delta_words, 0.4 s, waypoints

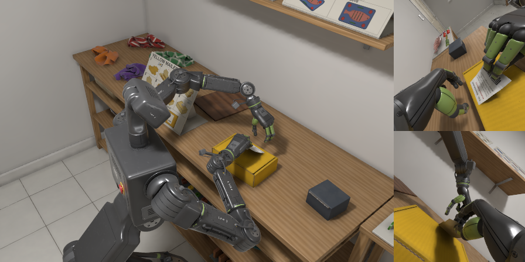R 207 1043 1247, 56 63 53, 35 -77 54, 0, tips 15 40 124, 24 53 125, 6 50 124, -10 43 56, -22 42 51. L 283 1051 1317, 2 100 -2, -71 3 70, 46, tips 15 -16 124, 24 -77 125, 6 -77 125, -10 -40 66, -22 -39 60. Base. Camera 2022, 0 61 79, 100 0 0

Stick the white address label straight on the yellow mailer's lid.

R left 5 down 2 near 4 ccw 2t500507498i499496499m499495497r500500500l500500500 L right 0 open 1t500500500i500500500m500500500r500500500l500501500 B500500500
